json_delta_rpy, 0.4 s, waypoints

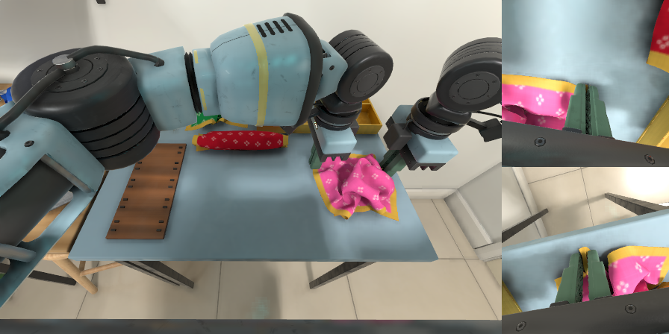R 494 -283 14, 1 1 -100, -100 1 0, 8. L 512 -137 13, 0 -1 -100, 100 6 0, 3. Base. Head 0 54. Camera 241 0 372, 58 0 -81, 0 -100 0

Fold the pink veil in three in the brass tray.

{"right": {"position": {"x": 1.8, "y": 2.2, "z": 31.2}, "rotation": {"roll": -0.5, "pitch": 0.4, "yaw": 0.6}, "grip": 0.04}, "left": {"position": {"x": -3.0, "y": 5.8, "z": 33.3}, "rotation": {"roll": 0.1, "pitch": 0.4, "yaw": 0.1}, "grip": 0.00}, "base": {"forward": 0.0, "left": -0.5, "turn_left": 0.0}}
